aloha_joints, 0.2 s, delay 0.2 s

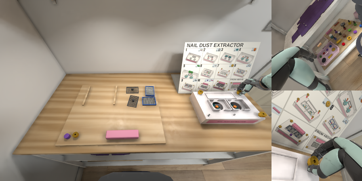R joints 59 94 -66 80 89 -50 57, 544 -585 879, -1 1 -100, 87 -49 -2, 15, tips 11 25 104, 19 53 105, 6 52 105. L joints -37 25 -17 81 39 9 -22, 70 331 470, 0 0 -100, -100 0 0, 81, tips 13 10 103, 18 -89 104, 3 -89 105. Torso joints 194. Base. Head 0 38. Camera 174 -2 1311, 66 0 -75, 0 -100 0
[-0.644, 0.436, -0.300, 1.422, 0.689, 0.160, -0.389, 1.00, 0.013, 0.010, 0.103, 0.018, -0.089, 0.104, 0.003, -0.089, 0.105, 1.037, 1.634, -1.149, 1.397, 1.552, -0.868, 1.002, 0.19, 0.011, 0.025, 0.104, 0.019, 0.053, 0.105, 0.006, 0.052, 0.105, 0.194, 0.000, 0.000, 0.000, 0.000, 0.662]

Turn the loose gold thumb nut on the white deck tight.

[-0.644, 0.437, -0.301, 1.420, 0.689, 0.162, -0.389, 1.00, 0.013, 0.010, 0.103, 0.018, -0.089, 0.104, 0.003, -0.089, 0.105, 1.202, 1.462, -1.220, 1.330, 1.502, -1.562, 2.103, 0.00, 0.016, 0.055, 0.090, 0.017, 0.036, 0.098, 0.004, 0.039, 0.098, 0.195, 0.000, 0.000, 0.000, 0.000, 0.662]
